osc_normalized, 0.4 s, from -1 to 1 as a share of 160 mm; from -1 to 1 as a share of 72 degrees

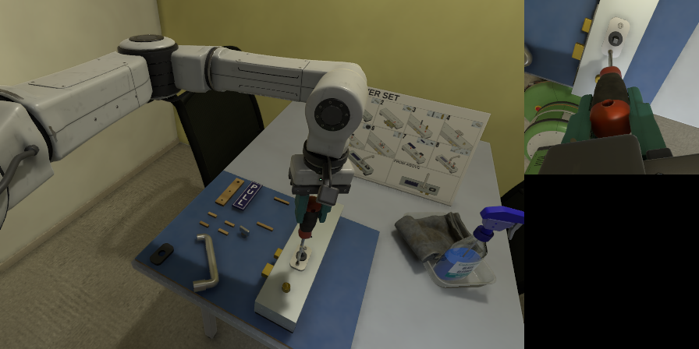R 522 -400 1013, 0 -1 -100, 2 -100 1, 32. Base. Camera 165 -265 1415, 76 -8 -65, -5 -100 6

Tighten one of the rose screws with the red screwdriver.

[0.014, 0.017, -0.001, 0.002, -0.003, -0.716, 0.52, 0.000, 0.000, 0.000]
